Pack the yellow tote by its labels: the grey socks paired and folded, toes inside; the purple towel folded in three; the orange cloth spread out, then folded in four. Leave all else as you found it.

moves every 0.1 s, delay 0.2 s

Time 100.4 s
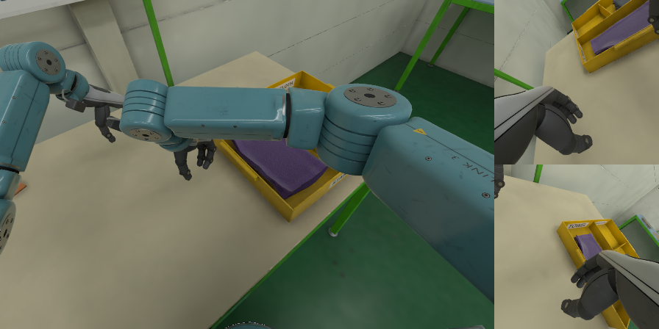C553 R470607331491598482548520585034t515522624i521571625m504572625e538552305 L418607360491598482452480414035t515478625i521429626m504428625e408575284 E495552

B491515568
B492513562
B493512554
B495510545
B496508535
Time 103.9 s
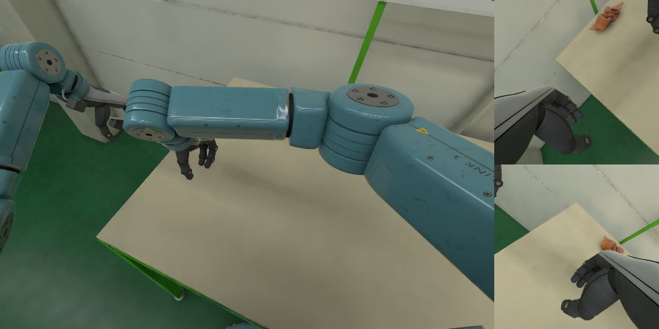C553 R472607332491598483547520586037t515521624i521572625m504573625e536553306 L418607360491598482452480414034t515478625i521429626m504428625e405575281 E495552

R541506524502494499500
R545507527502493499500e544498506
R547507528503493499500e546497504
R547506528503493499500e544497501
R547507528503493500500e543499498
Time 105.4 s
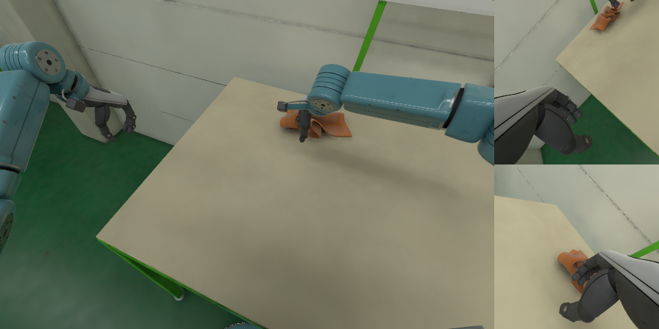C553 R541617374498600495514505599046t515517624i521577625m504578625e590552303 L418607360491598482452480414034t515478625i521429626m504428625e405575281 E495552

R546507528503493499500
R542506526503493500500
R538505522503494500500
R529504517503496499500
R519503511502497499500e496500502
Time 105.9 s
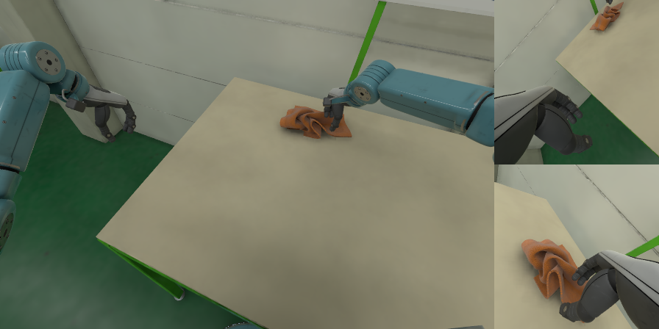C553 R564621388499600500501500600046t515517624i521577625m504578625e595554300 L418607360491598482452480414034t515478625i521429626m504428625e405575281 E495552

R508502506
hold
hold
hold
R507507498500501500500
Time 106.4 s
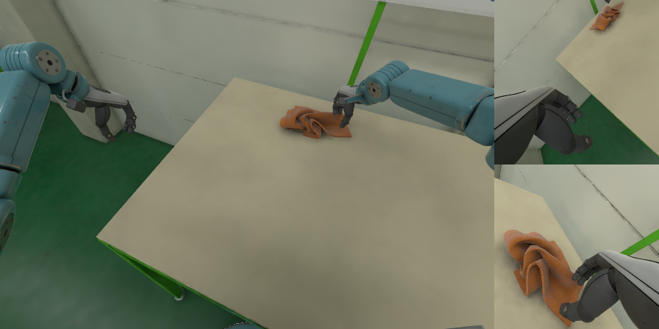C553 R571622392500600502497498600046t515517624i521577625m504578625e594555301 L418607360491598482452480414034t515478625i521429626m504428625e405575281 E495552

R513515497500502500500
R518522497500503500500
R517525497500503500500
R512523497500503500500
R506518499
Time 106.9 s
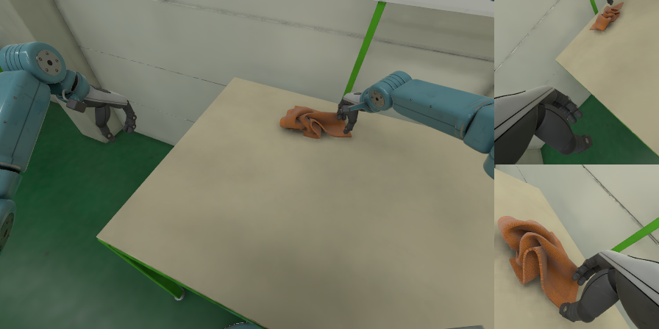C553 R577629391500600502501498600046t515517624i521577625m504578625e594557300 L418607360491598482452480414034t515478625i521429626m504428625e405575281 E495552

R502511500
R500505500
hold
hold
R500503499500499500500t500506500i500496500m500495500
R500504500
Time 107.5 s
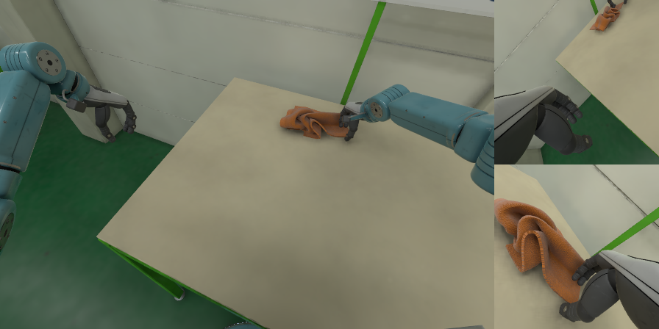C553 R579635391500600502503498600045t515517624i521577625m504577625e592561299 L418607360491598483452480414034t515478625i521429626m504428625e405575281 E495552

R499504500501500499500i500496500
R499504500t500504500i500496500m500496500
R500504501500500500500t500504500i500496500m500496500
R500505502i500496500m500496500
R500505502t501504500i500496500m500496500
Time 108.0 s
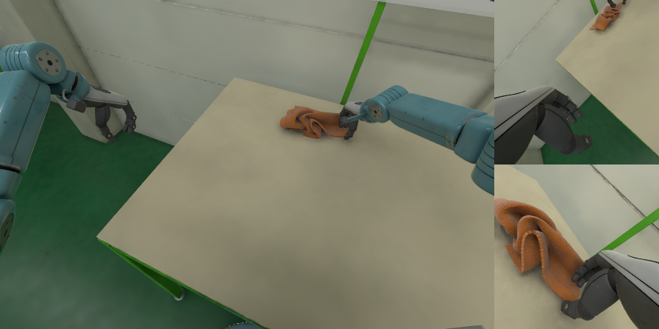C553 R579635391501600504502496600036t514521624i521573625m504572625e592562299 L418607360491598483452480414034t515478625i521429626m504428625e405575281 E495552

R500505502t501505500i500496500m500496500
R500505502501500500500i500496500m500496500
R500505502t501505500i500496501m500496501
R500505502t500506500i500496501m500496501
R500505502501500499500i500495500m500496500
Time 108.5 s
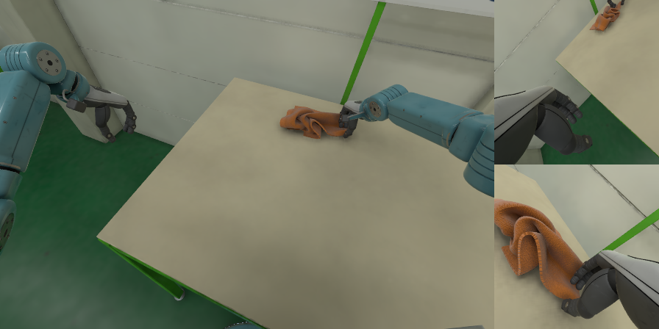C553 R579635393500600505502495600028t515524625i521567625m505566625e590562300 L418607360491598483452480414034t515478625i521429626m504428625e405575281 E495552

R500505502t500506500i500493500m500495500
R500505502501499500500t500506500i500493500m500495500
R500505502502499500500t500506500m500495500
R500505502502500500500t500507499i500493499m500495500
R500505502502500500500t500507499i500493499m500495500
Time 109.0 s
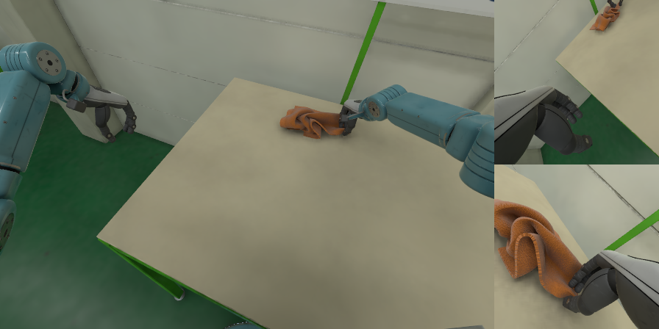C553 R579635394500600507502493600015t515529625i521559626m505559625e589562301 L418607360491598483452480414034t515478625i521429626m504428625e405575281 E495552

R500506502502500500500t501507499i500493499m500495500
R500505501502500499500t501506500i500494499m500495500
R501505501502500499500t501502500i500494499m500495500
R501506501m500494499
Rt501507498i500497499m500498499
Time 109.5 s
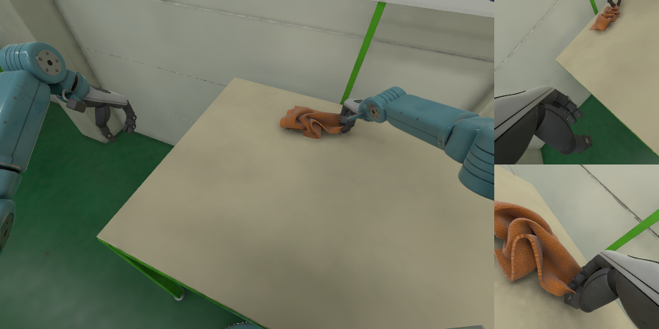C553 R579635396500599511502489599005t514533625i521552626m505553626e589563300 L418607360491598483452480414034t515478625i521429626m504428625e405575281 E495552

Rt501515496i499493497m500497497
R501505499499500500500t502521494i499490496m500495497
R503501498497500500500t502522493i499488495m500494497
R506495496495500500500
R510488490493500500500
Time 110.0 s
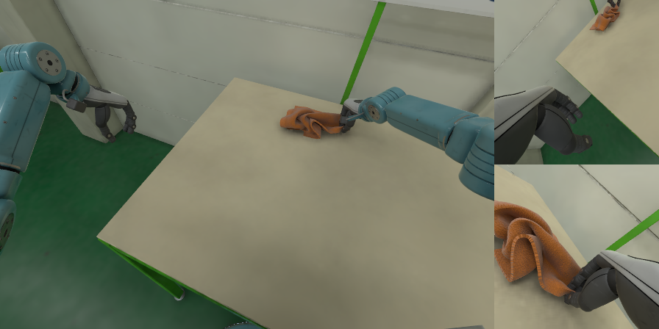C553 R579635396500599511502489599002t515535625i521551626m504552626e589563300 L418607360491598483452480414034t515478625i521429626m504428625e405575281 E495552

R513484484493500500500
R517485476494500500500e534483486
R519489471e539484480
R517494473
R512496480
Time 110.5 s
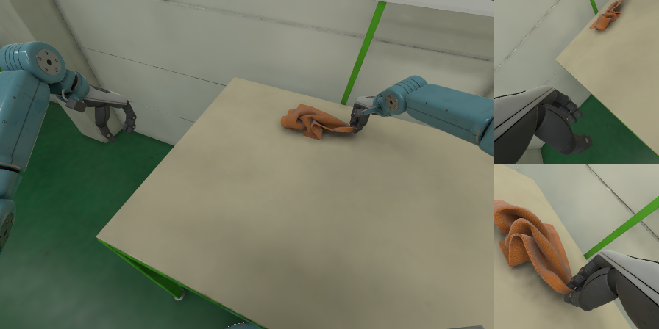C553 R585628387501600501502499600001t515535625i522550626m504552626e598557297 L418607360491598482452480414034t515478625i521429626m504428625e405575281 E495552

R506499489
hold
hold
hold
R500500499
R503500493
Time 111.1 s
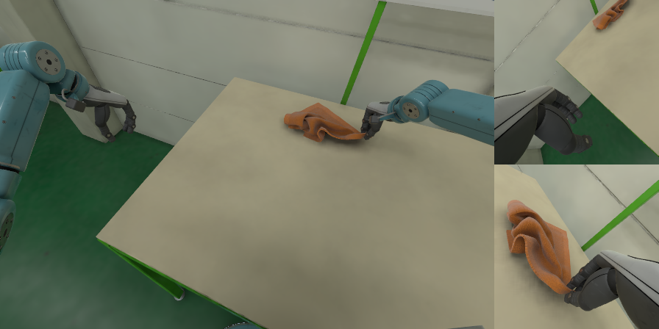C553 R590627380501600500502500600001t515535625i522550626m504552626e609554290 L418607360491598482452480414034t515478625i521429626m504428625e405575281 E495552

R506499483
R512499470
R515499460499500501500
R517500454
R516500452
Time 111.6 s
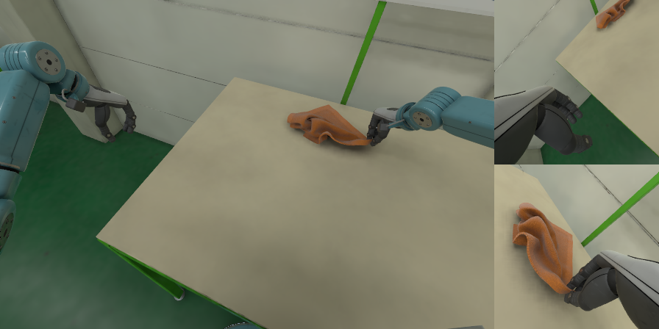C553 R593627371501600500502500600001t515535625i522550626m504552626e615553285 L418607360491598482452480414034t515478625i521429626m504428625e405575281 E495552

R515500451
R513501451
R512501451
R512501451
R511501451
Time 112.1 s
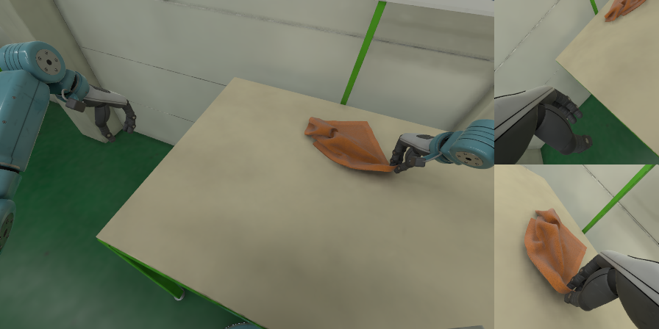C553 R601627346500600500502500600001t516535625i522550626m504552626e628548264 L418607360491598482452480414034t515478625i521429626m504428625e405575281 E495552

R510502451
R509503453
R508504454
R507505456e503487469
R506505456
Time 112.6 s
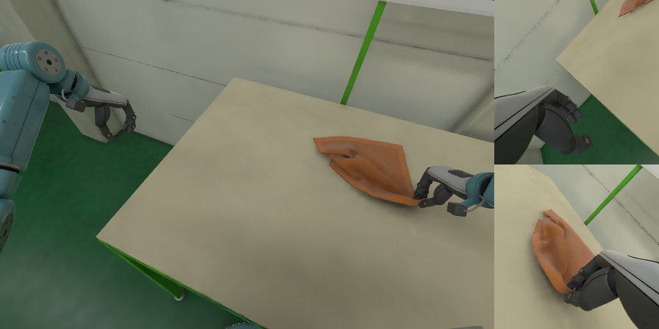C553 R606627321500600500502500600001t516535625i522550626m504552626e634540244 L418607360491598482452480414034t515478625i521429626m504428625e405575281 E495552

R506505457
R507506456
R507505457
R506505458
R504504464
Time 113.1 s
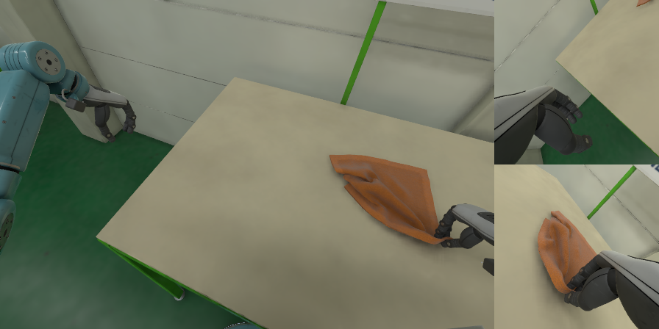C553 R610630298500600500502500600001t516535625i522550626m504552626e634533228 L418607360491598482452480414034t515478625i521429626m504428625e405575281 E495552

R503503472500501500500t501519494i498489496
R502502484t501510496i499498498m500501498
R502501493t500494499i499514501m500513500
R501501497t500483499i500523500m500524500
Rt500480500i499524500m501523500
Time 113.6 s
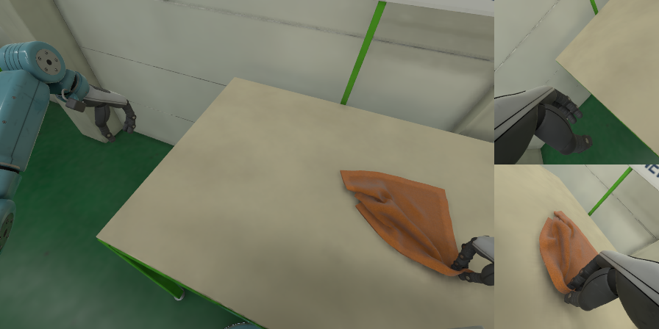C553 R611631283500600500503500600002t515534625i522551626m504553625e632530214 L418607360491598482452480414034t515478625i521429626m504428625e405575281 E495552

R500500499t500484500i500519498m500515500
R500499498t500493500i500509499
R501495497t500499500i500503499
R501489496
R501481494
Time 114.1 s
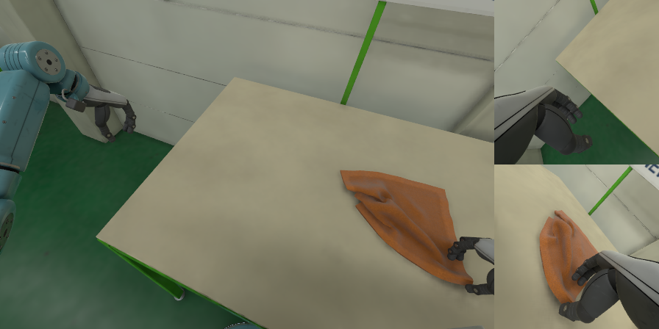C553 R612631282500600500503500600047t515516624i521578625m504577625e631530213 L418607360491598482452480414034t515478625i521429626m504428625e405575281 E495552

R501476492
R501478493
R500484495
R500491498
hold
